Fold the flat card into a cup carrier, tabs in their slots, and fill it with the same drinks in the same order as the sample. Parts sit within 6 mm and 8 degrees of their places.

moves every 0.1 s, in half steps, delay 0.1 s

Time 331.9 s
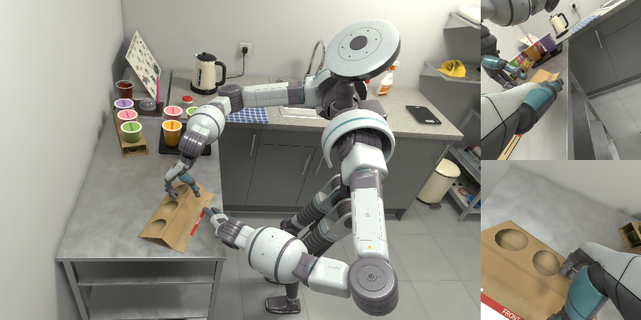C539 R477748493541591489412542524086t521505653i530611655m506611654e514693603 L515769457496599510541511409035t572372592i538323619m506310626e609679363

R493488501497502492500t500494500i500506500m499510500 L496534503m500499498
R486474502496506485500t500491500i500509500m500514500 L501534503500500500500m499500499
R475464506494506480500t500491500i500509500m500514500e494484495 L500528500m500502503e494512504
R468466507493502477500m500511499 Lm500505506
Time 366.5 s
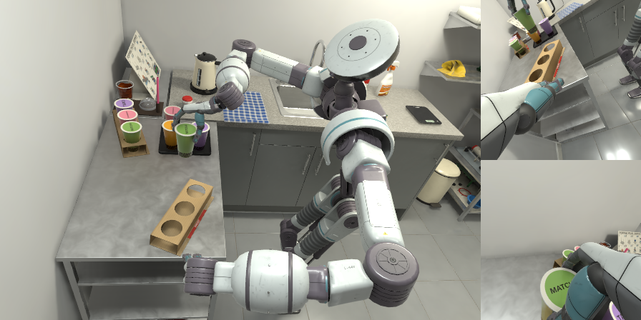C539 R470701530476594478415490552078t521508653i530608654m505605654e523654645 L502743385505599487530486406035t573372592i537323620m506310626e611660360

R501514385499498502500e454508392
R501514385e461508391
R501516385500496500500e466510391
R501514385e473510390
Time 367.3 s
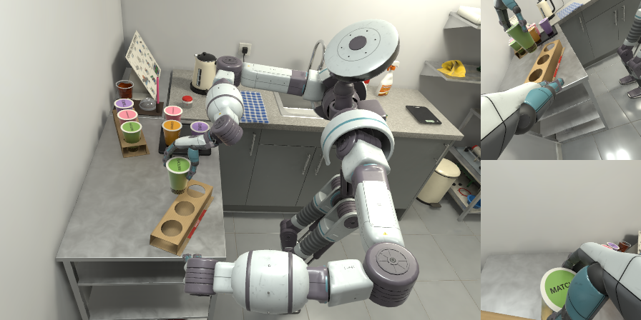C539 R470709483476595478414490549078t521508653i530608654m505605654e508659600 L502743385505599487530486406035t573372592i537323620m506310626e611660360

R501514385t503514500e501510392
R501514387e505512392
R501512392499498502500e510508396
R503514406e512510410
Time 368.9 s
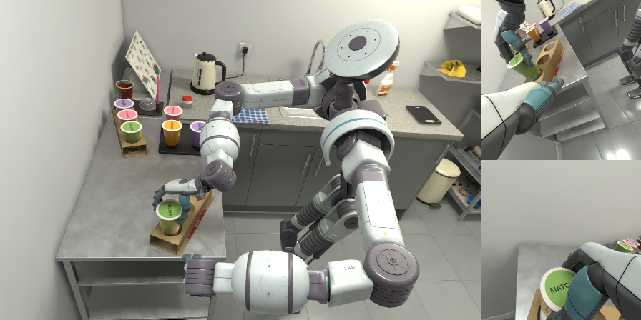C539 R468729449479596480413490548078t522508653i530608654m505604654e510670561 L502743385504599487530486406035t573372592i537323620m506310626e611660360

R500534500t500510500i500493500
R503520499t500503500i500498500m500499500
R502510501t500499500i500501500m500501500
hold
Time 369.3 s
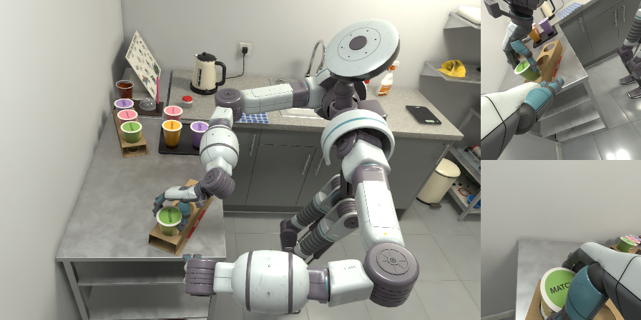C539 R468736449478596480413490548080t521507653i530609654m505605654e511678561 L502743385504599487530486406035t573372592i537323620m506310626e611660360

Ri500501500m500501500
R500500500t501500500m500501500
Rt501498500i500503500m500504500
Rt501493500i500506500m500509500
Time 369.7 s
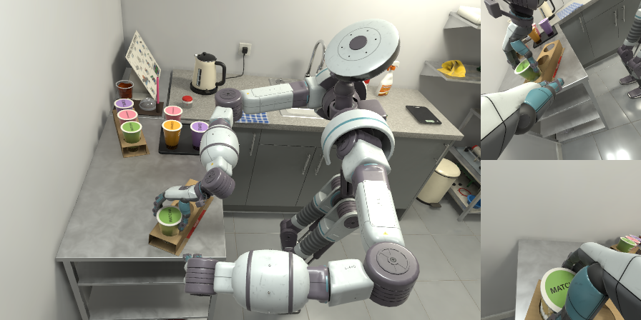C539 R468736449478596480413490548083t521505653i530611654m505606654e511678561 L502743385504599487530486406035t573372592i537323620m506310626e611660360

Rt500489500i500510500m500512500
Rt500490500m500511500
Rt500496500i500504500
hold
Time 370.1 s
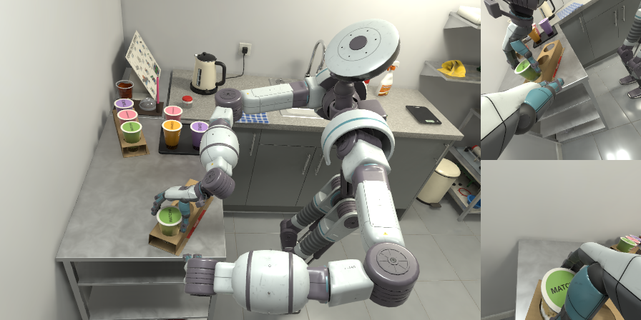C539 R468736449478596480413490548105t522494653i530620654m505619654e511678561 L502743385504599487530486406035t573372592i537323620m506310626e611660360

hold
R500498500t500501500m501500500
hold
R500490500
R500470500
R501444503e494466504
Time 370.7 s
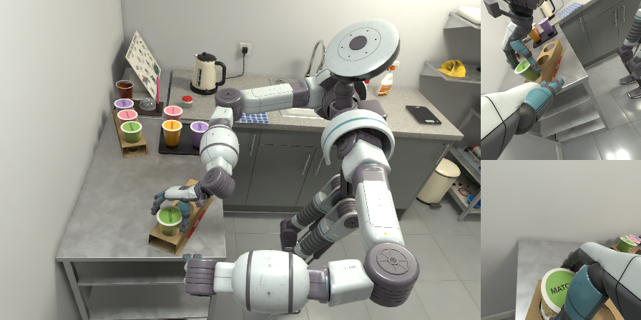C539 R468736449478596480413490548105t522496653i530621654m506620654e511678561 L502743385504599487530486406035t573372592i537323620m506310626e611660360

R499418511e490452511
R495414529t500498500i500502500m500502500e487452532
R489434566t500496500i500504500m500504500e483466567
R482464598500498500500e484482599
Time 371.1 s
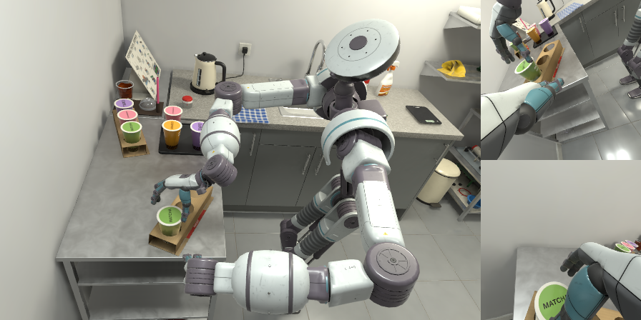C539 R468721451478596480413490548105t522495653i530621654m506621654e510670564 L502743385504599487530486406035t573372592i537323620m506310626e611660360

R481484615e488492614
R481492615e493494616
R483496614498498499500e500496617
R482494611e507496616
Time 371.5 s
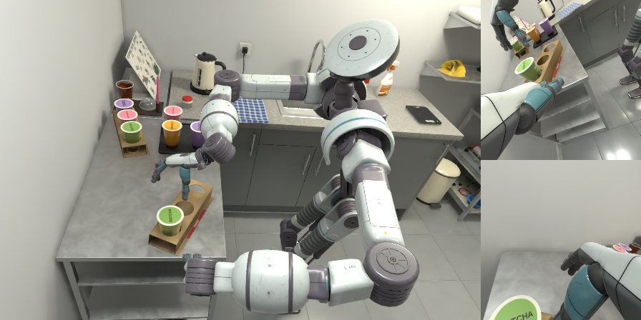C539 R465716472478595480412490547112t522492653i530625654m506624654e507667585 L502743385504599487530486406035t573372592i537323620m506310626e611660360

R482492613e512494614
R482496613e517496612
R483496616e522496612
R481494615500498500500e526494612
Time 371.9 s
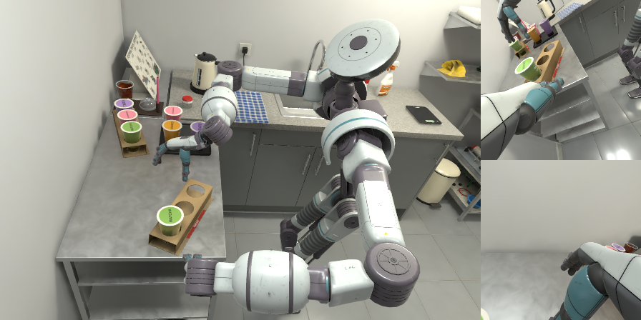C539 R462715495478595478412490546112t522492653i530625654m506624654e510667609 L502743385504599487530487406035t573372592i537323620m506310626e611660360

R482494613e533494611
R482498613498500499500e539496609
R482494611497500501500e545494606
R483502614e549498603
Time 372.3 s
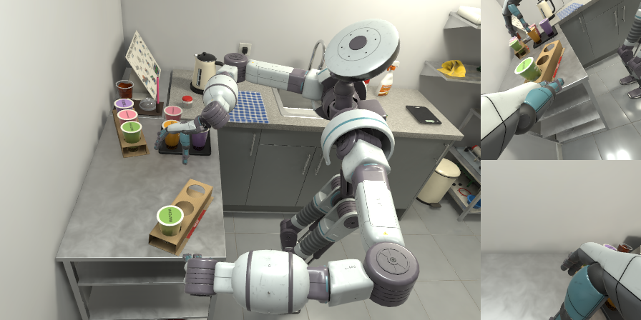C539 R458714519478595478411490545112t522492653i530625654m506624654e517665632 L502743385504599487530487406035t573372592i537323620m506310626e611660360

R482500613500498500500e554496601
R482502613e558496596
R482504613e562498594
R483506614498500499500e564500588
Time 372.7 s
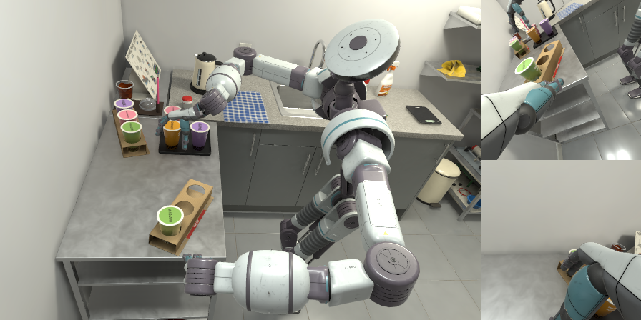C539 R455714542478595477411490544112t522492653i530625654m506624654e528665652 L502743385504599487530487406035t573372592i537323620m506310626e611660360

R482506613e568500585
R482506613499498502500e570498580
R482508613499498502500e571498574
R483512614e572500567
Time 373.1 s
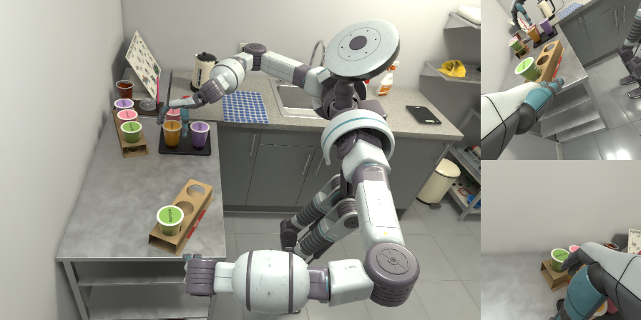C539 R451715565478594476411490544112t522492653i530625654m506624654e541665669 L502743385504599487530487406035t573372592i537323620m506310626e611660360

R482508613e569498559
R482508613497500501500e571496556
R484512612e568498552
R482508613499498502500e566498547
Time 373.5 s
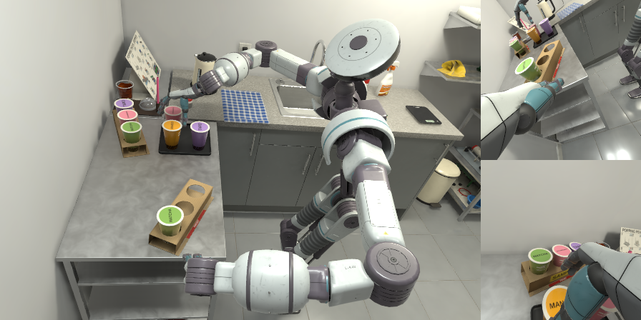C539 R448717588478594475410490543112t522492653i530625654m506624654e556664682 L502743385504599487530487406035t573372592i537323620m506310626e611660360

R482508613e563498541
R482508611e559496535
R483510605497500501500e552496529
R486508584
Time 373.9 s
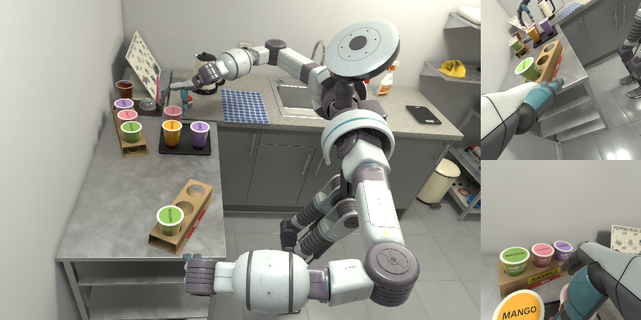C539 R445719611478594474410490542112t522492653i530625654m506624654e569664690 L502743385504599487530486406035t573372592i537323620m506310626e611660360

R493504548
hold
hold
hold
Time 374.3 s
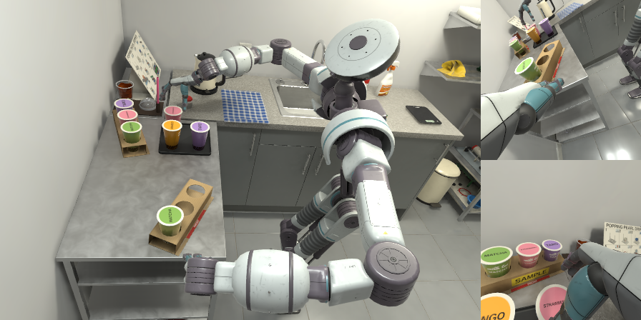C539 R443720623477594473410490542112t522492653i530625654m506624654e574663693 L502743385504599487530486406035t573372592i537323620m506310626e611660360

hold
R502526501
R502552501500498500500
R503564499
